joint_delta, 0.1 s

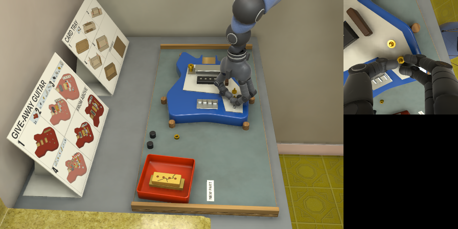R joints 121 43 -122 117 -72 16 0, 678 -247 62, -1 0 -100, -95 33 1, 5, tips 0 -17 159, 15 15 161, -15 7 158. Torso joints 547. Base. Camera 490 762 911, 29 -68 -67, -93 -35 -5

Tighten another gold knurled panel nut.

R490505514494489499738495t500505497i500491496m500500500 T499
